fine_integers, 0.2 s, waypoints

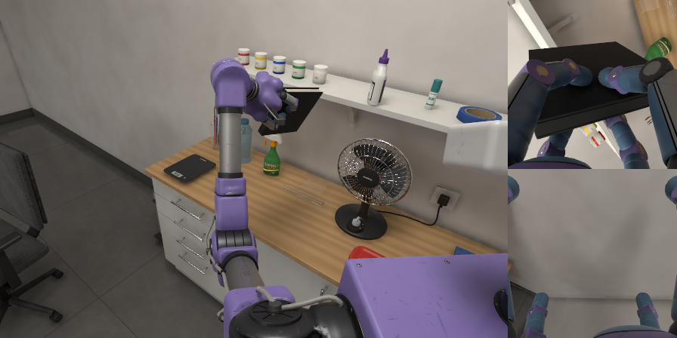R 466 -696 708, 60 -62 -50, -71 -70 1, 195, tips 0 -110 179, 109 0 179, 0 109 179, -109 0 179. L 756 142 519, 62 -61 -50, -58 8 -81, 28, tips 0 24 176, 19 6 176, -4 -24 176, -24 -4 176. Camera -145 312 883, 83 -8 -54, -8 -100 4
46578,-69605,70817,22351,-9294,12870,19540,0,-10957,17894,10936,-2,17900,3,10937,17900,-10936,0,17900,75583,14240,51916,-13889,21386,-14319,2809,0,2397,17618,1945,565,17552,-388,-2372,17649,-2406,-440,17634

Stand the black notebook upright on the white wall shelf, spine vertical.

46576,-69628,70822,22365,-9285,12885,19540,0,-10955,17894,10935,-2,17900,3,10935,17900,-10935,0,17900,75309,11293,56725,-15585,20293,-15125,1260,-200,298,16319,-612,-1731,15817,1005,829,15448,795,1743,15338
